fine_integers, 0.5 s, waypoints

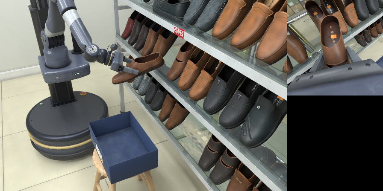R 582 309 802, 35 85 -38, 91 -41 -8, 71. Camera 1654 -138 1389, -77 35 -54, 42 91 -2
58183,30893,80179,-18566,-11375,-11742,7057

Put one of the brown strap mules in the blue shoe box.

67277,19952,72453,-24306,-6902,-12434,6138
